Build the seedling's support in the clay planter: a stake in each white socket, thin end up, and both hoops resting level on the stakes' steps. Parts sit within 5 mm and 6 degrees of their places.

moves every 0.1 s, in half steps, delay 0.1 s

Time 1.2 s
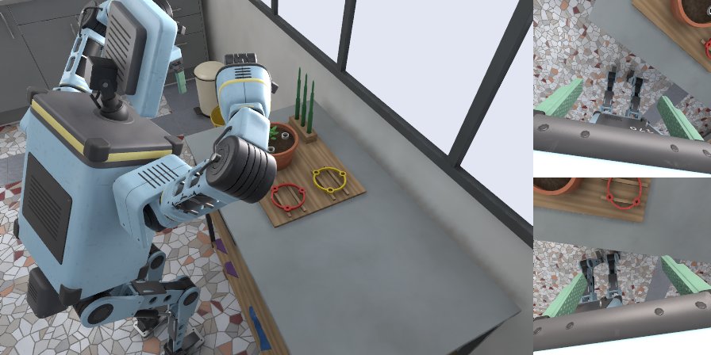C546 R482665444500600500573500432110e487614367 L422659505499600501573501432110e362627548

hold
R500494500 L500494500e507504503
R500480498e489476496 L500480498e516504507
R498464498502500500500e481456496 L498464498502500500500e520496506
R498450498502500498500e481446496 L498452498e519486502
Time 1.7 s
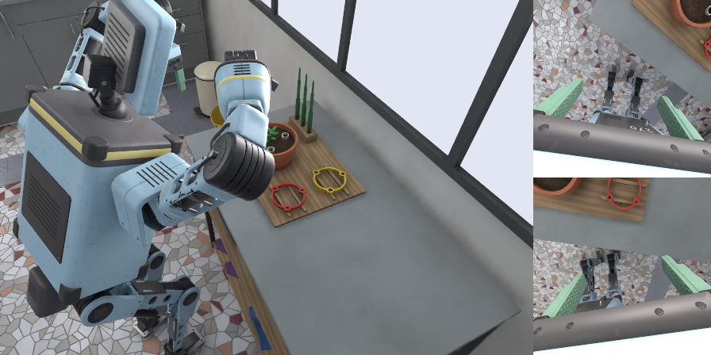C546 R481660444500600501573500432110e484609366 L422654504500600501573501432110e365627549

R498446498e483444497 L498446498e514478499
R500450500e485446499 L500450500500500500500e509472496
R500456500e487450498 L500458500e504470497
R500460500e489452498 L500460500e503472495
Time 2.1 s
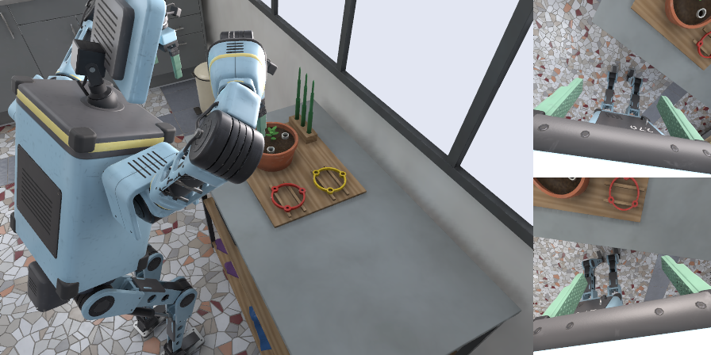C546 R481649444501600501573500432110e481598366 L421643504500600501573501432110e367621548

R500462500e489452498 L500462500e503472495
R500464500e492452500 L500464500e503474495
R502470502e492452502 L502470502e501478496
R505484503e497456505 L503484504e502488500
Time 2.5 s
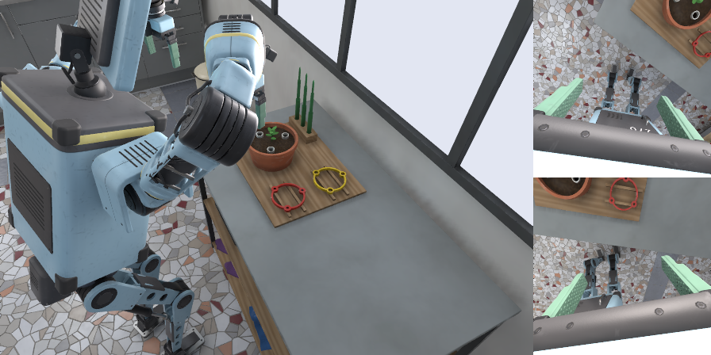C546 R481641444501600501574500432110e479587366 L421635504500600501573501432110e368615547

R505500503498500502500 L503500506498500502500e504502501
Le504506501
hold
L500494498
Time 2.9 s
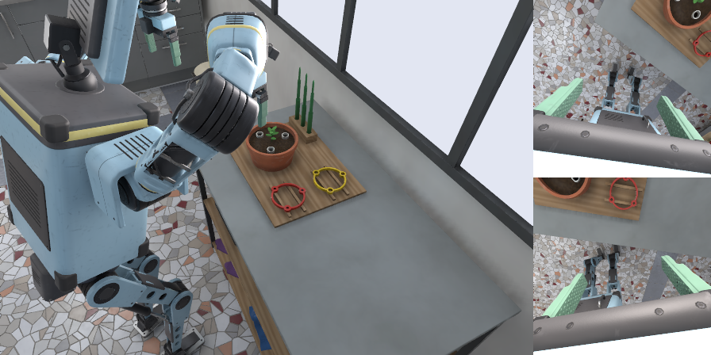C546 R482642444500600500574500432110e480585367 L422636505499600500573501432110e368616547

hold
B500500498
L500500500 B500501491
R500500500 B501502480
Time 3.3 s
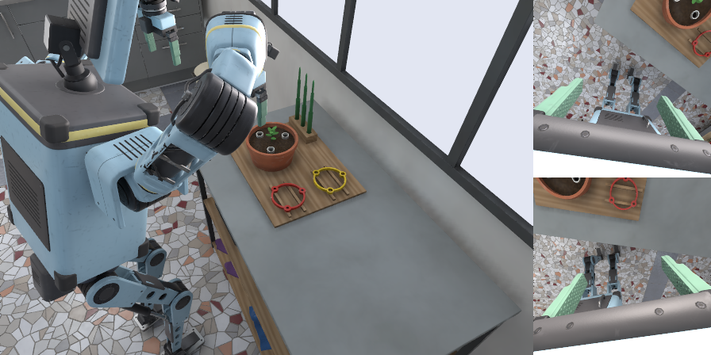C546 R482641443500600500573500431110e479585366 L423636504499600501572501431110e369616547

B502503468
B502504457
B502506447
B503507439
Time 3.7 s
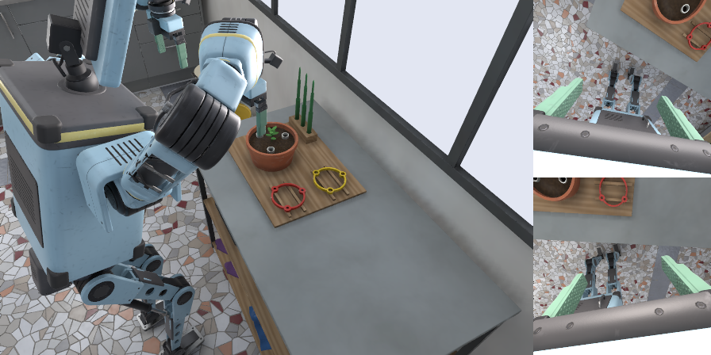C546 R483641432500600500564500423110e470585355 L431636500499600501563501423110e384616549

B504507432
B504507427
B504507423
B504507422
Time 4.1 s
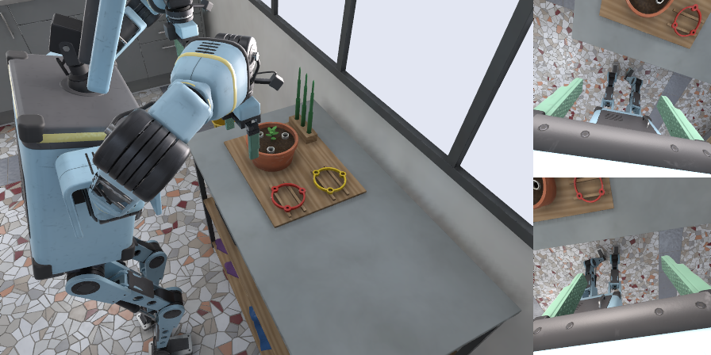C546 R480641412500600501546500411110e452585340 L445636490499600501545501411110e409616548

B504508423
B504508426
B503507430
B503506436
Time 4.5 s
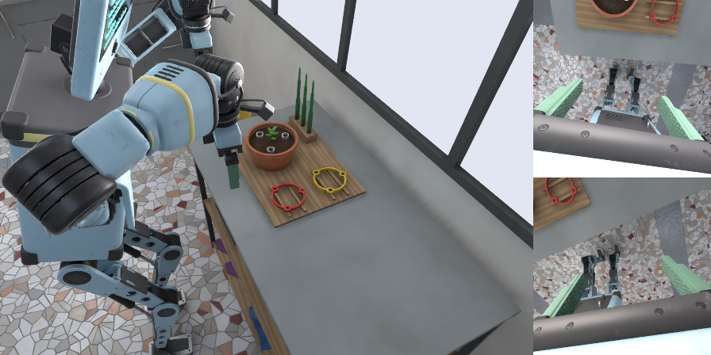C546 R474641393500600500525500403110e430585329 L457636476500600501524501403110e435615541

B503505443
B502505453
B502504463
B501503475
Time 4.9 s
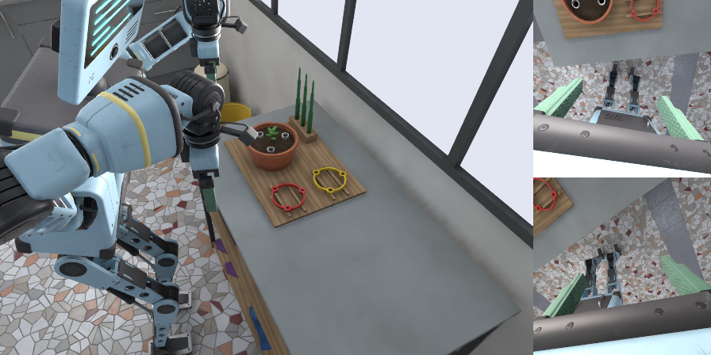C546 R467641381500600500510500401110e414585324 L462636466500600501509501400110e451615533

B501501486
hold
hold
hold
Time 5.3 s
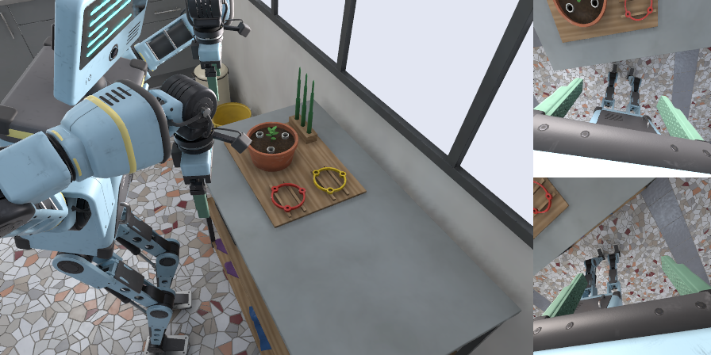C546 R466641379500600500508500400110e411585324 L463636464500600501507501400110e453615532

hold
L511506516500498500460e491496516
L527514534500498498460e479492537
L545520554501496496460e468490553
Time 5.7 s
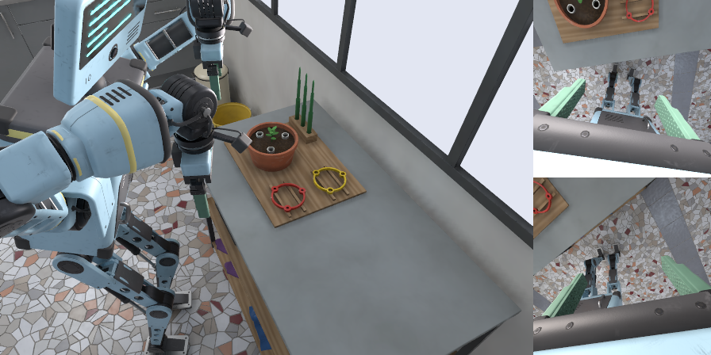C546 R466641379500600500508500400110e412585324 L466637467500600501508501400089e451615535

L556526571501494496460e458486559
L562528580499492496462e453484560
L567530581499492494500e453486554
L567530583501494494500e468502543
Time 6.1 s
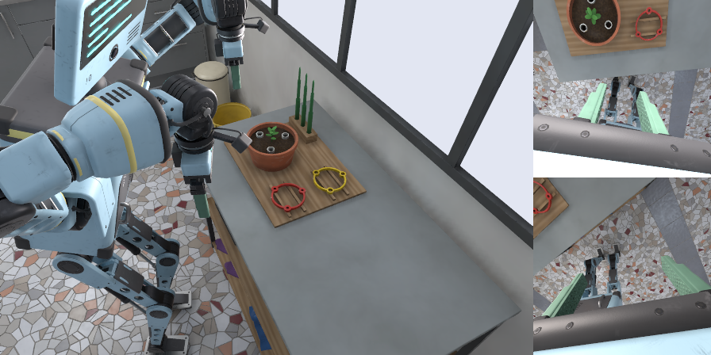C546 R466641379501600500508500400110e412585324 L479643484503600501513501401036e442612548

L567530583501494494500e483522536
L569532582501492494500e488530533
L567532583501492494500
L567530583501492494500
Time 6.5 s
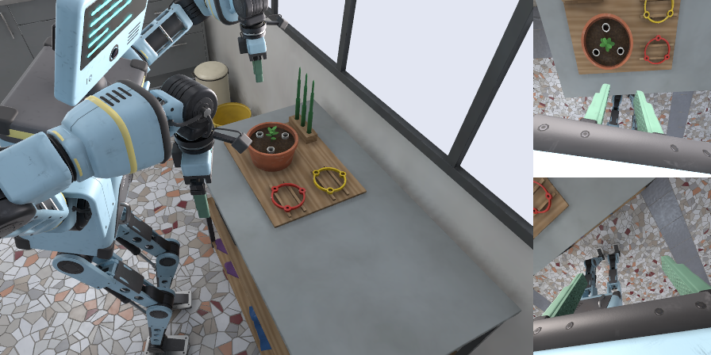C546 R466641379501600500508500400110e412585324 L494650502507600502518501402036e438617555

L567532583501494496500
L567532583501494494500
L567532583503492493500
L567532583503492493500e506512501
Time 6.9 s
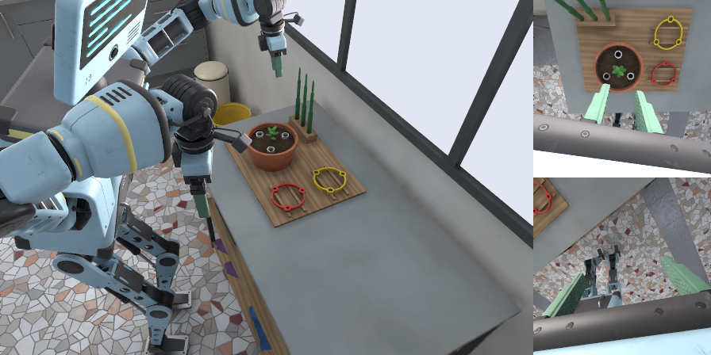C546 R466641379500600500508500400110e412585324 L508657520510599503523501403036e439623557

L569530582501492494500
L567530583501492494500
L567532581501494494500
L566530577501494494500
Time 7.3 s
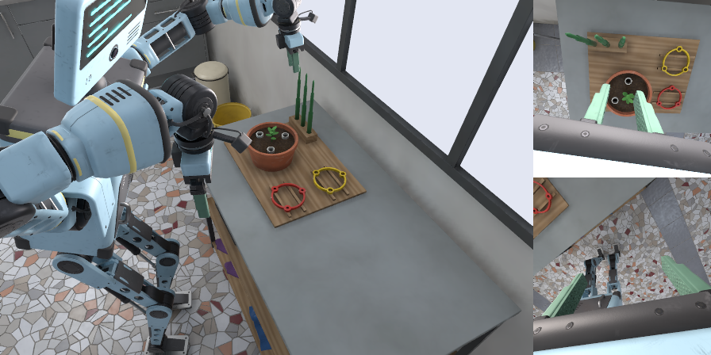C546 R466641379500600500508500400110e412585324 L520663536513599504528500404036e440626557

L560526570501494496500
L547520554501494496500
L533514534501496496500
L518506517
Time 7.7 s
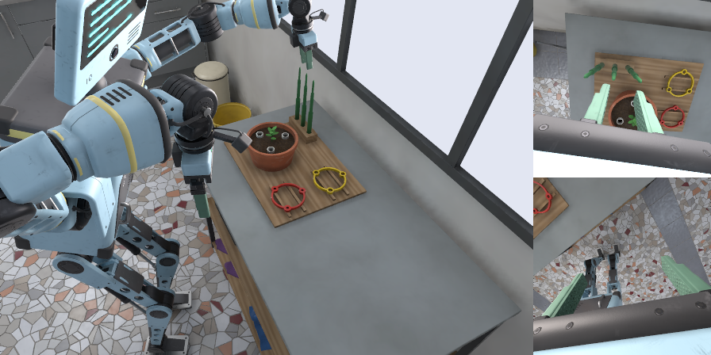C546 R466641379500600500508500400110e412585324 L532669551516599505532500405036e447630550

hold
hold
hold
L499518504500500500494
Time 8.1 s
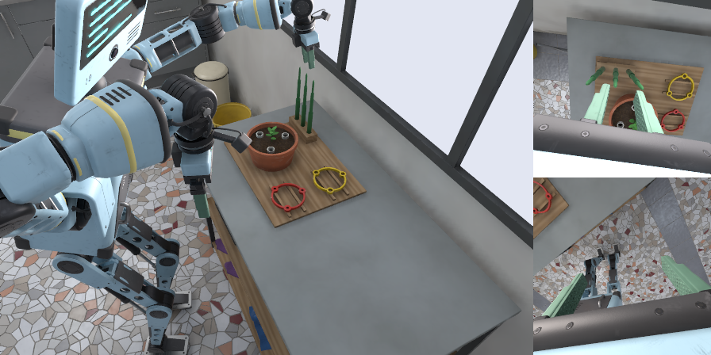C546 R466641379500600500508500400110e412585324 L533669551516598506532500405036e448630549

L498538509502500500488
L496554513
L498558511
L500560508
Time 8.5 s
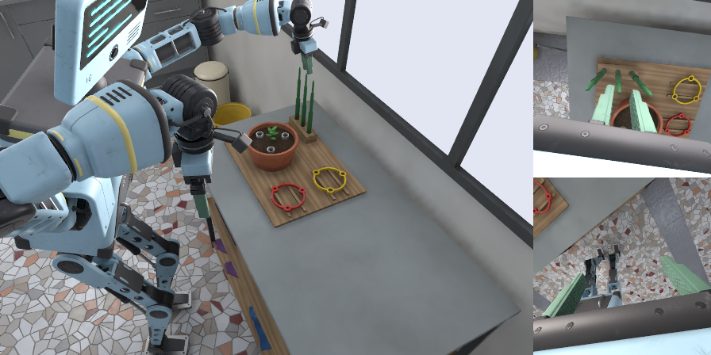C546 R466641379500600500508500400110e412585324 L532679554517598506532501405024e446635553

L500556502
L500548500
L500538500
L500520500
